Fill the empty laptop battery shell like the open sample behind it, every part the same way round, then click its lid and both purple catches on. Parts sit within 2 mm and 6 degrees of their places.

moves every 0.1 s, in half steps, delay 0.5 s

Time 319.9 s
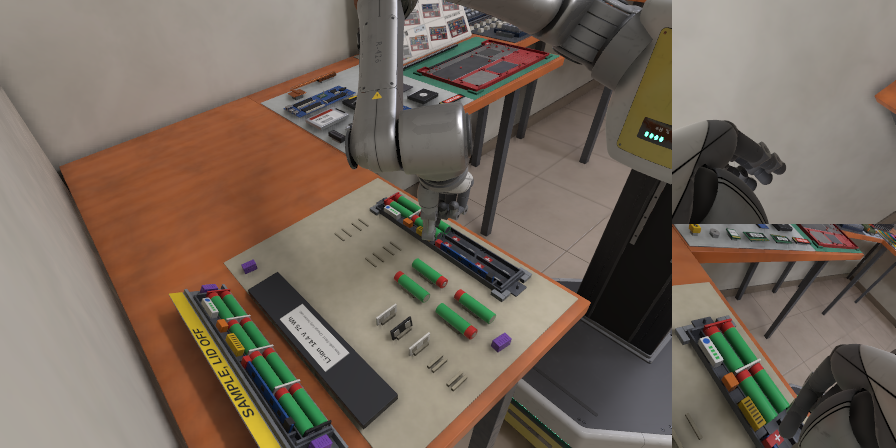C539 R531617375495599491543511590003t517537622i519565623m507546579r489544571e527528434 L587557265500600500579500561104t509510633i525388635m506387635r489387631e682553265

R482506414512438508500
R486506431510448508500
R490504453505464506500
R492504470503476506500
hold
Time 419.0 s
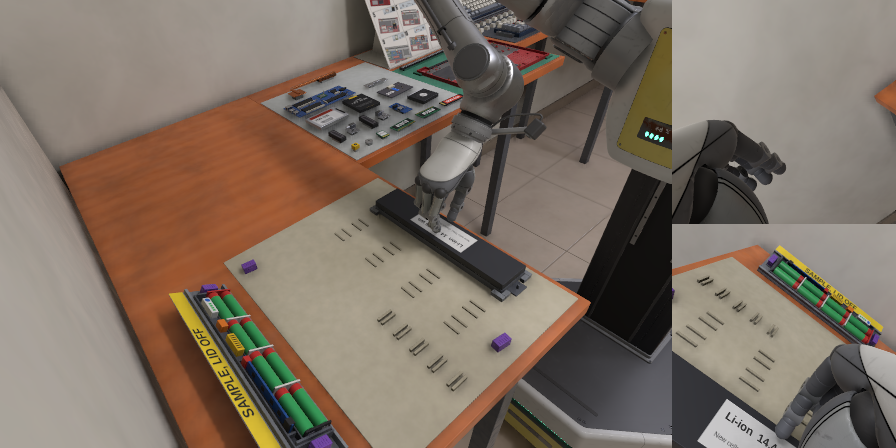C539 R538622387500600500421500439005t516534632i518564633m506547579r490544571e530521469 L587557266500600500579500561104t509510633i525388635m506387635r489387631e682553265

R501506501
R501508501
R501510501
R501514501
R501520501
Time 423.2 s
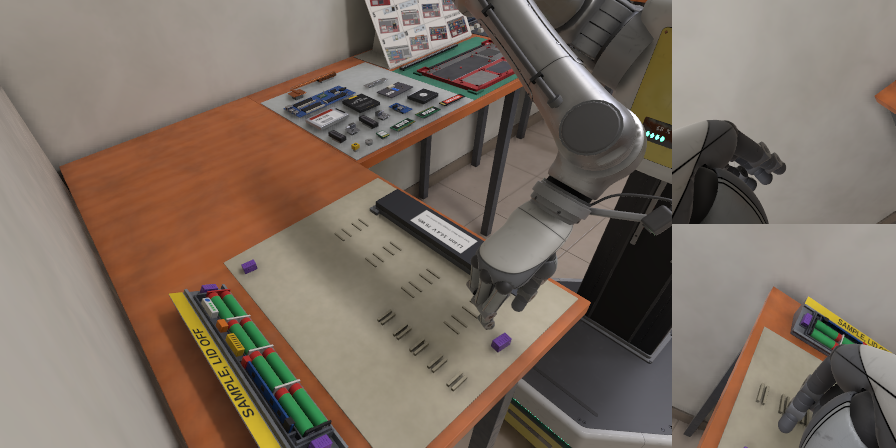C539 R547617334500600500411500454021t514525634i516577635m507547580r489544572e539519413 L587557265500600500579500561104t509510633i525388635m506387635r489387631e682553265

R504544496500502500500
R503538494
R503530497
R503522500
R501512501
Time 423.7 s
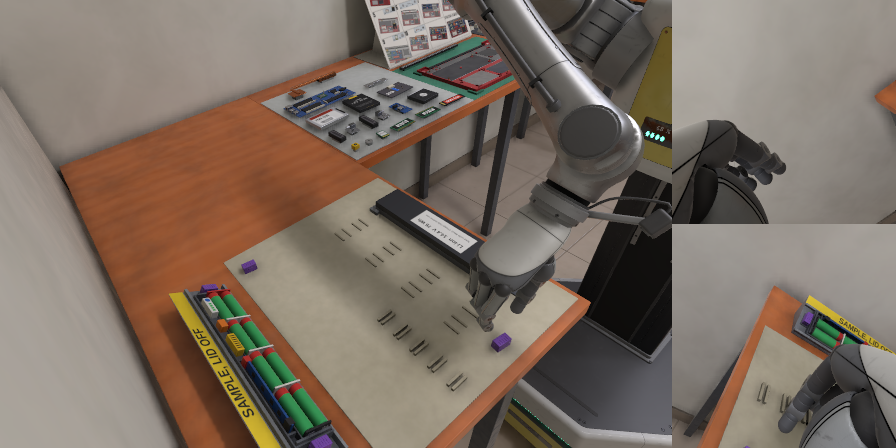C539 R547619334500600500411500454021t514525634i516577635m507547580r489544572e539520412 L587557266500600500579500561104t509510633i525388635m506387635r489387631e682553265

R500506503
hold
hold
Rt500501500i500499500
Rt501504500i500496500
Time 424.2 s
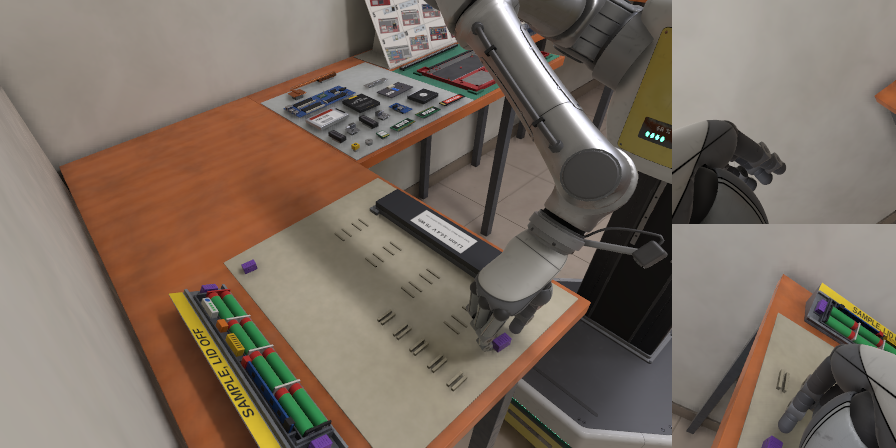C539 R548627332500600500411500455021t514525634i516577635m507547580r489544572e538526407 L587557265500600500579500561104t509510633i525388635m506387635r489387631e682553265

hold
Rt501504500i500496500
Rt501503500i500496500
Rt501503500i500496500
Rt501503500i500496500
Rt500503500i500496500
Rt500503500i500496500
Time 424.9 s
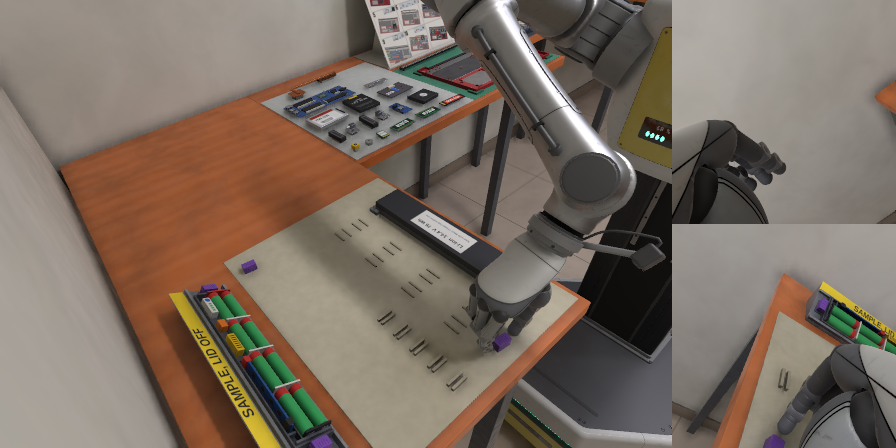C539 R548628332500600500411500455018t515527634i516575635m507547580r489544572e538526407 L587557265500600500579500561104t509510633i525388635m506387635r489387631e682553265

Rt500501500i500498500
Rt500505498i501494498m500500498r500500498
Rt500509498i501491497m500500496r500500497
Rt500509497r500500497
Rt501510498i501492498m500500497r500500497
Rt500510498m500500497r500500497
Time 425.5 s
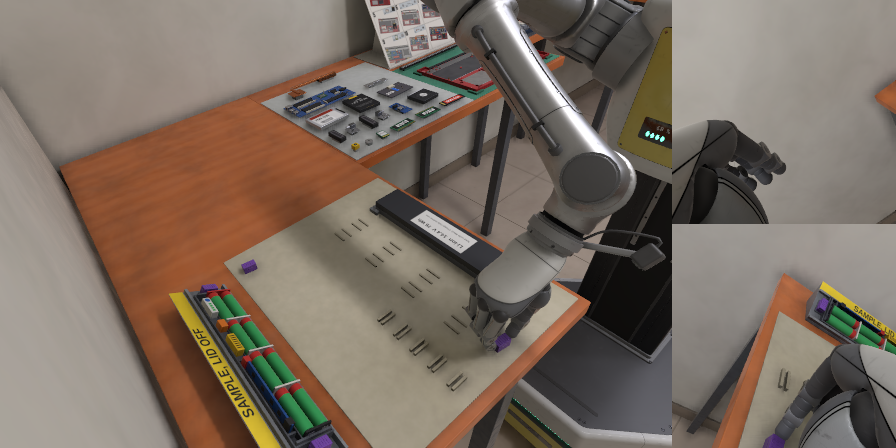C539 R548628332500600500411500455010t515532634i516569636m507547580r489544572e538526407 L587557265500600500579500561104t509510633i525388635m506387635r489387631e682553265

Rt500510498m500500497r500500497
Rt500509498i501491498m500500497r500500497
Rt500509498m500500497r500501497
R501496504t500509497m500500497r500501497
R501492504t500509497m500500497r500501497
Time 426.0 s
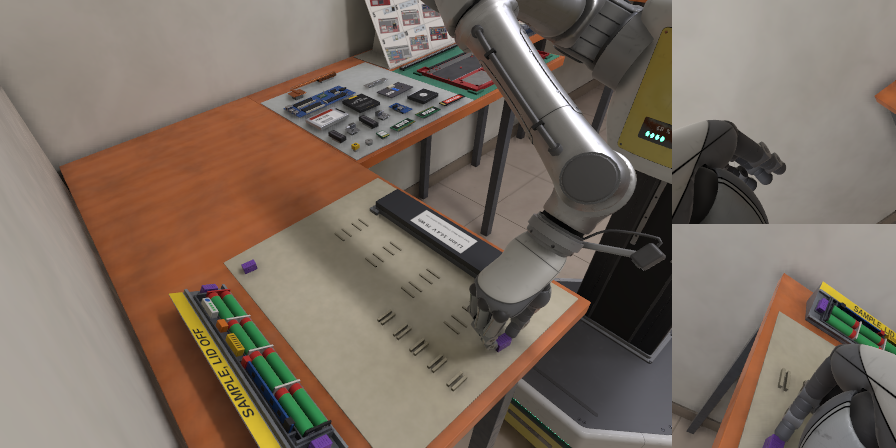C539 R548628332500600500411500455009t516532634i517568635m507547576r489544568e538526407 L587557265500600500579500561104t509510633i525388635m506387635r489387631e682553265

R501482504t500509497m500500497
R501474504t500509498m500501497r500501498
R504464510t500509498
R509460519500498500500t500509498m500501499r499501499
R522460539500494500500t500509497r499501499
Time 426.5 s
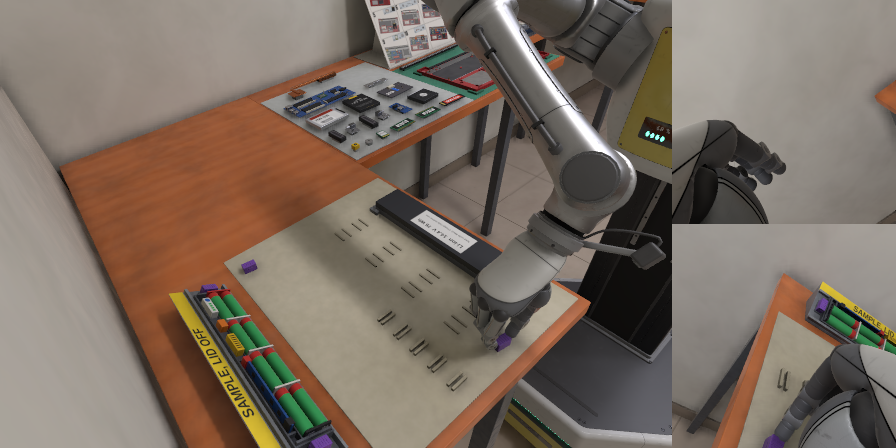C539 R548628332500600500411500455009t516532634i516567635m507547571r489545563e538526407 L587557265500600500579500561104t509510633i525388635m506387635r489387631e682553265

R535466563500490500500t500509497e501464543
R544480582500488500500t500509498e501466545
R548496589501488499500t500509498
R542514576501490499500t500509498
R530524557501492499500t500510498
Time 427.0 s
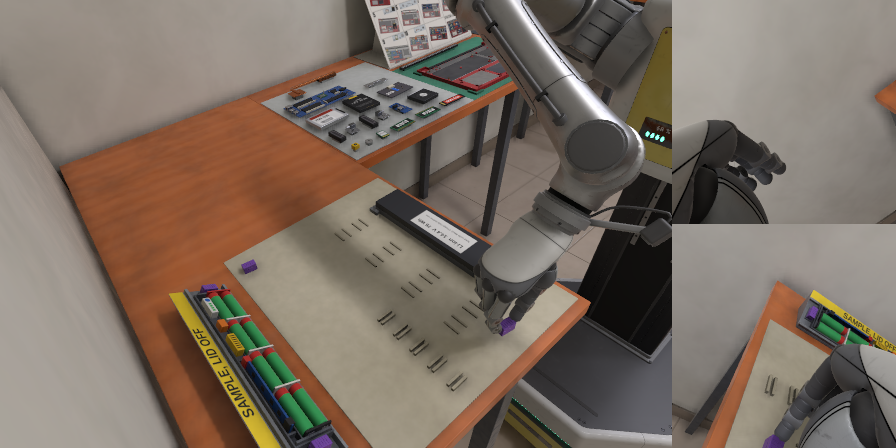C539 R549620335499600500411500454010t516532634i516567635m507548568r489546561e539522410 L587557265500600500579500561104t509510633i525388635m506387635r489387631e682553265

R518526535t500510498
R509522516t500509497
R504512507t500509497
R501504504500498500500t500509497
Rt500509498
